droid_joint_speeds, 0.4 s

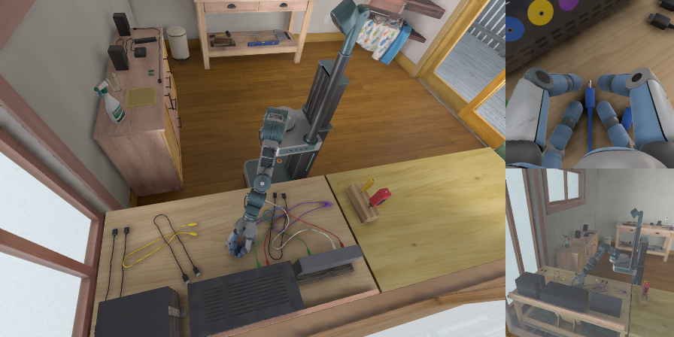R joints -49 -17 52 80 8 5 143, 483 688 30, 42 56 -72, 26 -83 -49, 35, tips 0 -27 158, 27 0 158, 0 27 158, -27 0 158. Torso joints 557. Base. Camera 551 966 1083, -18 -54 -82, -97 23 7

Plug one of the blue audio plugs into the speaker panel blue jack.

[0.00, 0.00, 0.03, -0.01, 0.00, -0.02, 0.00, 0.90, 0.000, 0.005, -0.005, -0.011, 0.000, -0.008, 0.000, -0.013, -0.008, 0.014, 0.000, -0.008, 0.000, 0.000, 0.000, 0.000]
